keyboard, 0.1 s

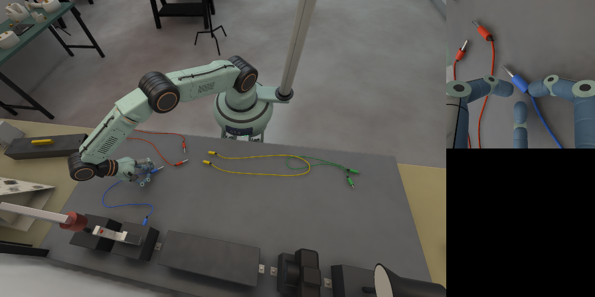R -378 731 376, 53 79 30, -70 61 -37, 22, tips 0 -18 133, 17 10 132, -17 10 133. Base. Camera 753, -8 84 54, 100 9 0

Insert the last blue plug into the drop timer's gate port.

> d1 f3 x7 thumb 0 2 0 index -1 -1 0 middle 1 -1 0
